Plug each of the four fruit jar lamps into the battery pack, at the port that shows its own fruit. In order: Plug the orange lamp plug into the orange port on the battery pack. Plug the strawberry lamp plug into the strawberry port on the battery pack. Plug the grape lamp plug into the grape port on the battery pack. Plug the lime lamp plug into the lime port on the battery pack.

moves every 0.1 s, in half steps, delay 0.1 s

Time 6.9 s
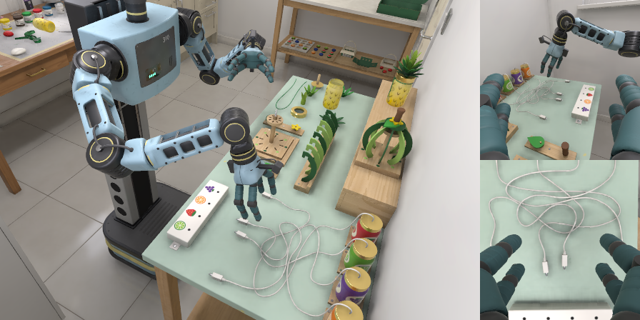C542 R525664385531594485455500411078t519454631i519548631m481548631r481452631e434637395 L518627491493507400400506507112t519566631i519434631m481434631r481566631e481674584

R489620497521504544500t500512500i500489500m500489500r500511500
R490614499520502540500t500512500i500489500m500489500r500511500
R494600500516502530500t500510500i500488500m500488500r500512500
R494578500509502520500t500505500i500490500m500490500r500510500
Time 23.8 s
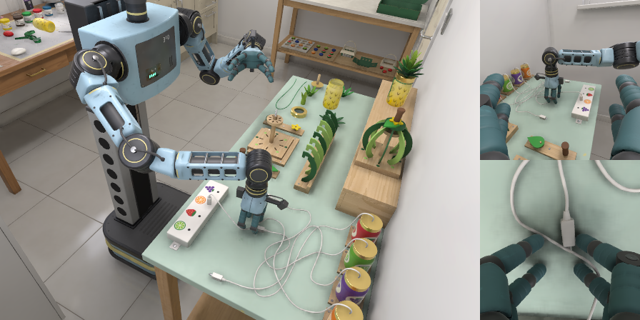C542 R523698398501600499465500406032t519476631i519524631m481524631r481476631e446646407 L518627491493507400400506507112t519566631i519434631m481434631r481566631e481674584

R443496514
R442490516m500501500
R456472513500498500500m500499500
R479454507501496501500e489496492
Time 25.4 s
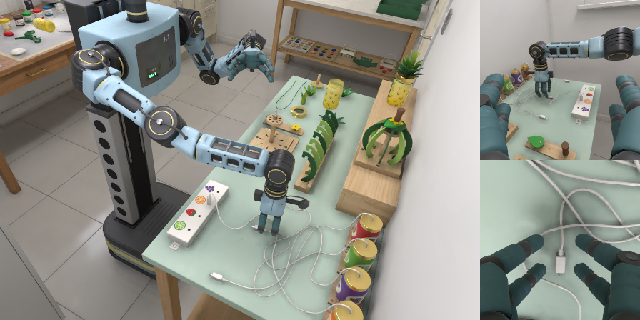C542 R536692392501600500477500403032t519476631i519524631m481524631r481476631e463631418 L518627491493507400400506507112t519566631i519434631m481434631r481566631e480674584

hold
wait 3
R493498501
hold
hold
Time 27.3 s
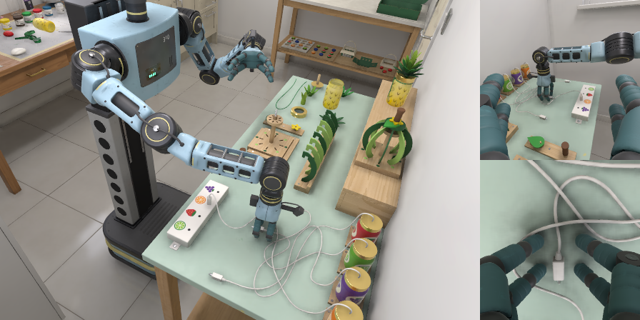C542 R534698391501600500472500404032t519476631i519524631m481524631r481476631e460635416 L518627491493507400400506507112t519566631i519434631m481434631r481566631e481674584

hold
hold
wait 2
Rt500505500i500495500m500496500r500504500
R499500501
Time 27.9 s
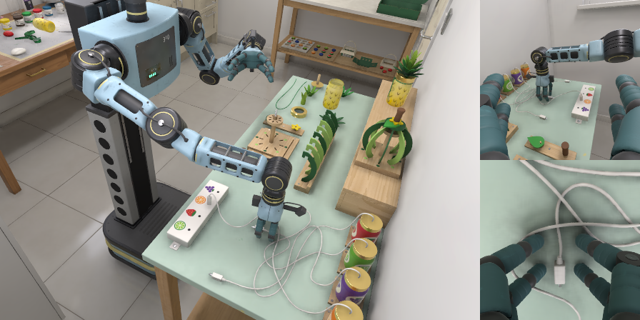C542 R535698391501600500472500404031t519476631i519524631m481524631r481476631e463633419 L518627491493507400400506507112t519566631i519434631m481434631r481566631e481674584

R499502501t500505500i500494500m500496500r500504500
Rt500505500i500494500m500496500r500505500
Rt500505500i500494500m500496500
R497500500t500505500i500494500m500496500r500504500
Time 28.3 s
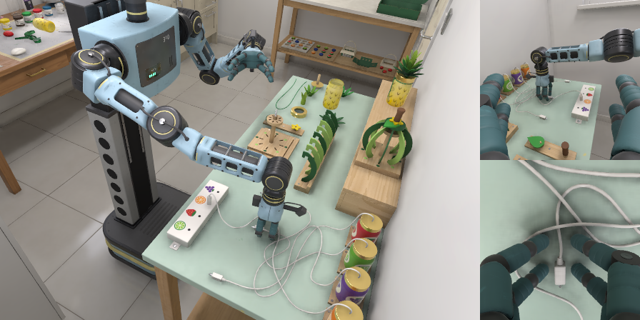C542 R535698391501600500472500404020t519482631i519518631m481520631r481480631e464632419 L518627491493507400400506507112t519566631i519434631m481434631r481566631e481674584

Rt500505500i500494500m500496500r500505500
Rt500505500i500494500m500496500
Rt500505500i500494500m500496500r500505500
Rt500505500i500494500m500496500r500505500
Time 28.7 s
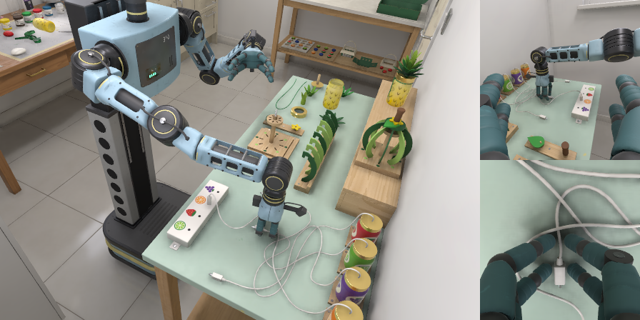C542 R535698391501600500472500404007t519489631i519511631m481515631r481483631e464632420 L518627491493507400400506507112t519566631i519434631m481434631r481566631e481674584

R496502501t500505500i500494500m500496500r500505500
Rt500505500i500494499m500498500r500502500
Rt500506500i500493499m500501500r500499500
Rt500510495i500485493m500487495r500513495
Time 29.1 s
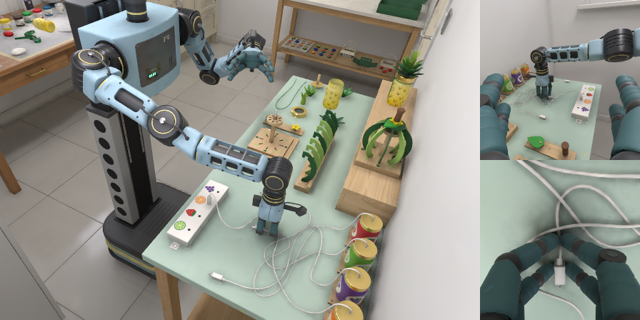C542 R535698391502600499472500404000t519492632i519508632m481513631r481486632e464632420 L518627491493507400400506507112t519566631i519434631m481434631r481566631e481674584

Rt500525484i500463474m500464478r500536478
Rt500537470i500451449m500452456r500549456
Rt500539466i500449441m500451448r500550448
Rt500536468i500452443
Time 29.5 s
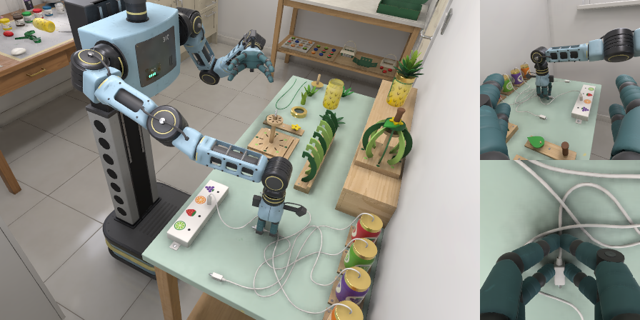C542 R535698391502600499472500404000t519495630i519505631m481510631r481488631e464632420 L518627491493507400400506507112t519566631i519434631m481434631r481566631e481674584

hold
hold
Rt500510493i500472479
Rt500489501i500510500
Ri500511500
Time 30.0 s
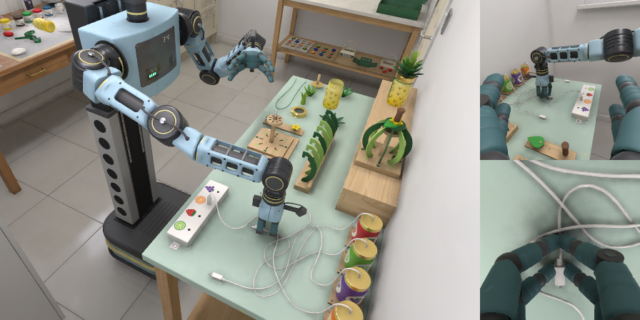C542 R535698391501600499472500404000t518492630i519504630m481510631r481489631e464632420 L518627491493507400400506507112t519566631i519434631m481434631r481566631e481674584

Rt500493501
hold
hold
hold
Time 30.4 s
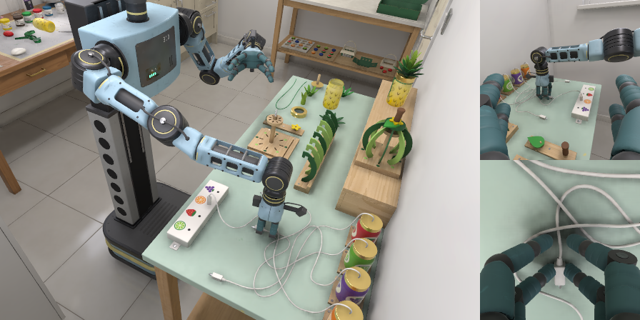C542 R535698391501600500472500404014t518485631i519515631m481510631r481489631e464632420 L518627491493507400400506507112t519566631i519434631m481434631r481566631e481674584

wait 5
R496482501497500489500e465546468
R494462503494500480500e435566444
R490440499491500472500
R486422497490500465500
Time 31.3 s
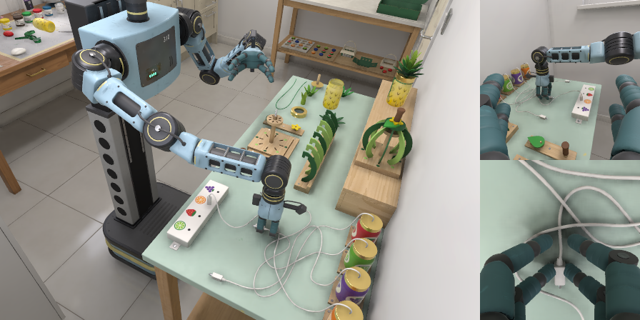C542 R536696392505600499472500404015t518485631i519515631m481510631r481489631e459637416 L519627491493507400400506507112t519566631i519434631m481434631r481566631e480674584

R483410503489500458500
R482402504490500453500
R477400506488498452500
R470400507488498452500e411526459
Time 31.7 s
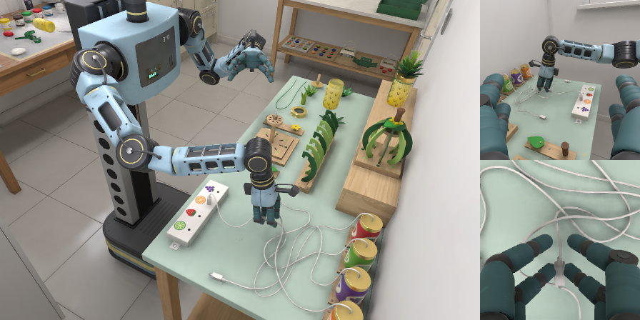C542 R534683391527596492472500404015t518485631i519515631m481510631r481489631e445645405 L518627491493507400400506507112t519566631i519434631m481434631r481566631e481674584

R460406509487498451500e407526464
R445414510487498451500e392526467
R429424512488498449500
R417440513487498451500
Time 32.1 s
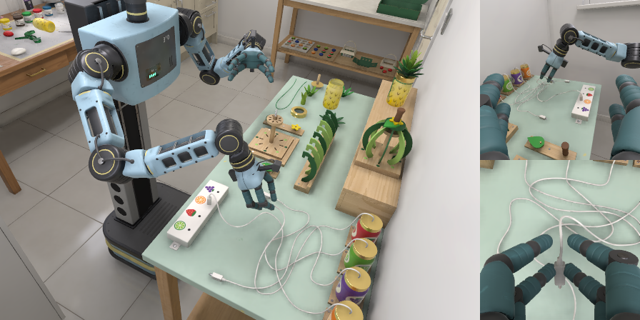C542 R529668392552584486473501404015t518485631i519515631m481510631r481489631e429649399 L518627491493507400400506507112t519566631i519434631m481434631r481566631e481674584

R407454515488498452500
R400468516488498452500e327486489
R397480519488496452500e322484509
R397490522487496451500e323488533
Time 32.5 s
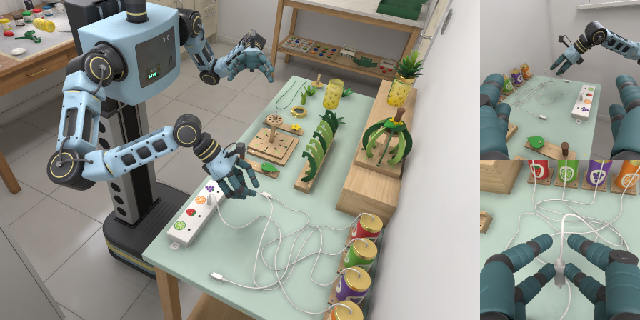C542 R516659393573566481473502404015t518485631i519515631m481510631r481489631e405650395 L518627491493507400400506507112t519566631i519434631m481434631r481566631e481674584

R400498522487496451500e332506564
R405508516487496451500e345526597
R408518507486498452500e361544632
R408536507484498451500e378548660
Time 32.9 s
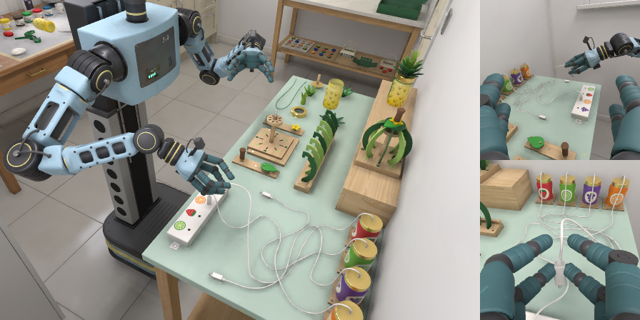C542 R499658396590539479476503403015t518485631i519516631m481510631r481489631e371653408 L518627491493507400400506507112t519566631i519434631m481434631r481566631e481674584

R410554512484500451500e397536666
R424572514484502451500e428524640
R445584513486502452500e462516592
R466586509489502463500e490512541
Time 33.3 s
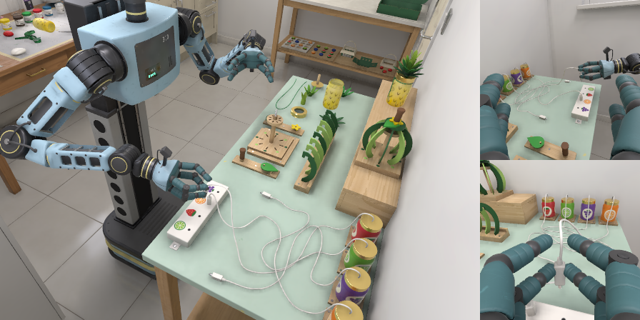C542 R487665398597515478478502402015t518485631i519516631m481510631r481489631e359657427 L518627491493507400400506507112t519566631i519434631m481434631r481566631e481674584

R482578504493500476500e504508507
R492552500e506504494
Re504502493
R499508501
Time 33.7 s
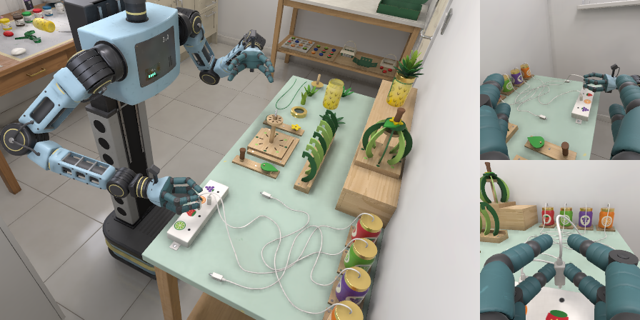C542 R483677399597497477478501403015t518485631i519516631m481510631r481489631e358659432 L518627490493507400400506507112t519566631i519434631m481434631r481566631e481674584

hold
hold
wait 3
R500500500
R503500500
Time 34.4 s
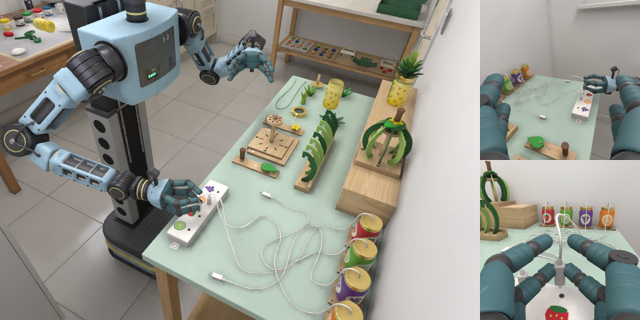C542 R483678399597497478478500403015t518485631i519516631m481510631r481489631e359659432 L518627491493507400400506507112t519566631i519434631m481434631r481566631e481674584

hold
R500498500
hold
hold
hold
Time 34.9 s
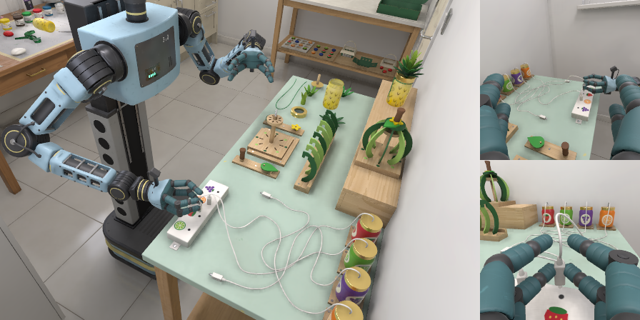C542 R483678398597497478478500403015t518485631i519516631m481510631r481489631e359659431 L518627491493507400400506507112t519566631i519434631m481434631r481566631e481674584

R497508500
R497514500e501498493
R497520500e503498489
R497518500e504496487
R497520500e506498489
